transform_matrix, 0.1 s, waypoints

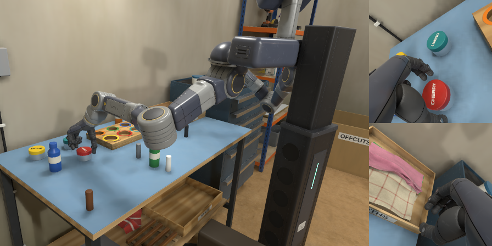R 594 -157 168, 14 -1 -99, 96 23 13, 24, tips 15 27 124, 21 66 125, 4 66 125, -12 67 122, -27 69 109. L 438 573 45, 0 0 -100, -84 -54 0, 74, tips 15 -2 124, 23 -92 126, 6 -91 125, -10 -40 66, -22 -39 60. Base. Camera -520 827 501, 75 -57 -33, -59 -81 7
right matrix: -0.231 0.963 0.138 0.594 0.972 0.234 -0.006 -0.157 -0.038 0.133 -0.990 0.168; gripper: 0.024; thumb: 0.015 0.027 0.124; index: 0.021 0.066 0.125; middle: 0.004 0.066 0.125; ring: -0.012 0.067 0.122; little: -0.027 0.069 0.109
left matrix: 0.542 -0.841 0.000 0.438 -0.841 -0.542 -0.002 0.573 0.001 0.001 -1.000 0.045; gripper: 0.074; thumb: 0.015 -0.002 0.124; index: 0.023 -0.092 0.126; middle: 0.006 -0.091 0.125; ring: -0.010 -0.040 0.066; little: -0.022 -0.039 0.060
base: 0.000 0.000 0.000

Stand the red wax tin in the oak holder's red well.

right matrix: -0.231 0.961 0.149 0.594 0.972 0.235 -0.005 -0.158 -0.040 0.144 -0.989 0.167; gripper: 0.023
left matrix: 0.541 -0.841 0.004 0.438 -0.841 -0.541 0.001 0.573 0.001 -0.004 -1.000 0.039; thumb: 0.015 -0.001 0.125; ring: -0.010 -0.040 0.067; little: -0.021 -0.039 0.060
